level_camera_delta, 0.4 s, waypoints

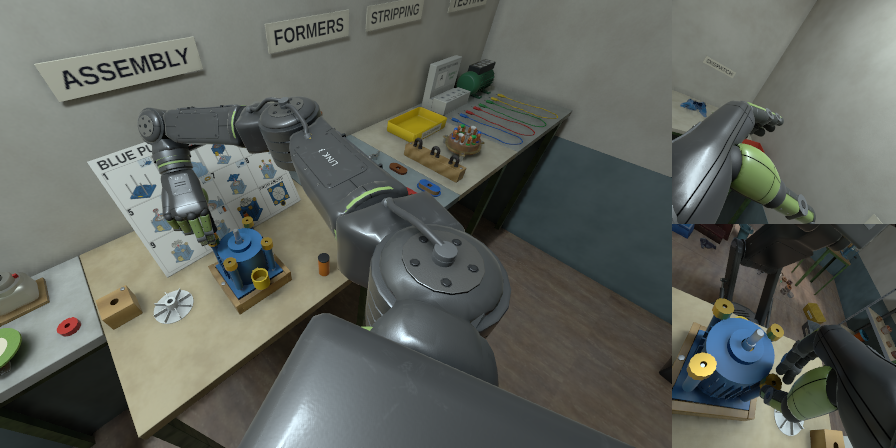R -268 457 419, 2 100 -8, 41 -8 -91, 16, tips 26 31 124, 19 66 126, 6 58 123, -10 43 56, -22 42 51. L -513 18 -210, -75 16 64, 66 29 69, 96, tips 15 12 123, 21 -106 124, 4 -106 125, -13 -107 122, -28 -104 102. Base. Head -65 45. Camera 1429, 0 71 70, 100 0 0

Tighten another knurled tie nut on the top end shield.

R502492501500500500517t490492500i503504500m500510501r500497508l501497505 L500500501500500500500 B500500500
